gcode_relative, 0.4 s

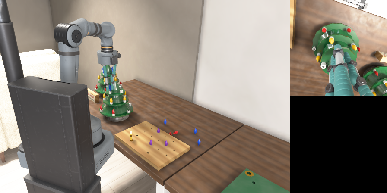R 414 83 200, 0 0 -100, -52 85 0, 17. Base. Camera -592 -503 664, 85 32 -41, 36 -93 1

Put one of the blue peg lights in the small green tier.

G91 G1 X-0.6 Y-0.3 Z-9.2 A0.0 B0.0 C0.0 S13.0
